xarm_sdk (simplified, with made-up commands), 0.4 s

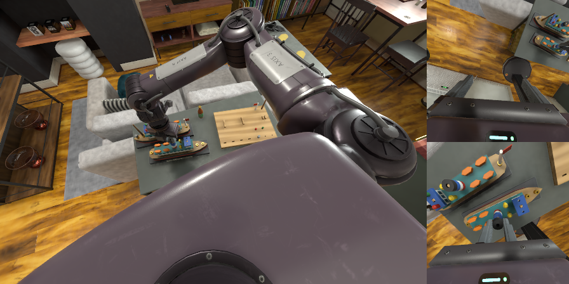R 449 -14 165, 0 -1 -100, -66 -75 1, 23. L 348 385 499, 0 0 -100, 0 -100 0, 110. Base. Head -31 65. Camera 108 -29 738, 36 -23 -90, -52 -85 0
right.set_servo_cartesian([448.6, -14.0, 165.2, 179.4, -0.3, -41.2])
right.set_gripper_position(177)
left.set_servo_cartesian([348.0, 384.9, 499.0, 179.9, 0.1, 0.0])
left.set_gripper_position(850)
base.move(0.0, 0.0, 0.0)
head.move(-31.4, 64.6)

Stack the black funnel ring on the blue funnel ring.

right.set_servo_cartesian([448.9, -12.6, 161.5, 179.5, -0.2, -41.1])
right.set_gripper_position(143)
left.set_servo_cartesian([348.0, 384.5, 499.1, 179.9, 0.0, 0.0])
